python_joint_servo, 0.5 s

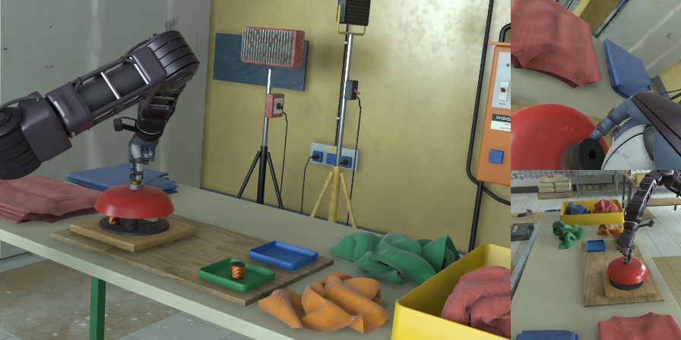R joints 124 26 -135 97 124 -26 -6, 536 -26 154, 0 -1 -100, 59 81 -1, 23, tips 13 15 105, 14 63 106, 6 37 54, -9 35 47, -18 35 43. Torso joints 568. Base. Camera -645 -1061 505, 84 51 -20, 53 -84 7
arm.servo_j([2.160, 0.446, -2.348, 1.685, 2.166, -0.452, -0.099])
arm.gripper.move(0.023)
arm.move_thumb(0.013, 0.015, 0.105)
arm.move_index(0.014, 0.063, 0.106)
arm.move_middle(0.006, 0.037, 0.054)
arm.move_ring(-0.009, 0.035, 0.047)
arm.move_little(-0.018, 0.035, 0.043)
torso.move(0.568)
base.move(0.000, 0.000, 0.000)

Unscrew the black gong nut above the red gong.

arm.servo_j([2.334, 0.248, -2.536, 1.846, 1.437, -0.444, 1.313])
arm.gripper.move(0.022)
arm.move_index(0.013, 0.063, 0.106)
arm.move_middle(0.006, 0.036, 0.062)
arm.move_ring(-0.009, 0.034, 0.054)
arm.move_little(-0.018, 0.033, 0.048)
